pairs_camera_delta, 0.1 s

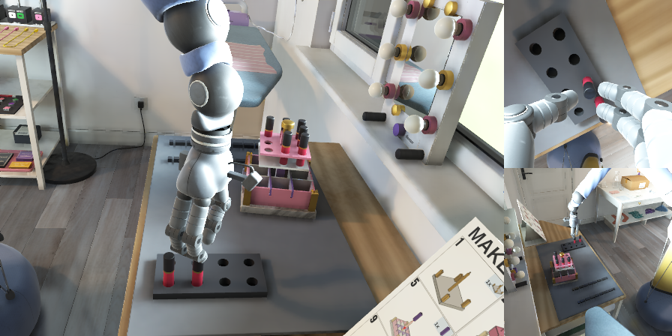R -86 123 699, -14 89 44, -43 35 -83, 24, tips 0 -24 176, 15 22 178, -15 23 178. Base. Camera 1337, 11 -86 -50

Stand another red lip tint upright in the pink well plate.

position x=-1 y=+14 z=+7 rotation rx=+0.1 ry=+0.2 rz=-0.3 grip=-1 thumb thumb_x=+0 thumb_y=+0 thumb_z=+0 index index_x=+0 index_y=+0 index_z=+0 middle middle_x=+0 middle_y=+0 middle_z=+0 | base forward=+0 left=+0 turn_left=+0.0
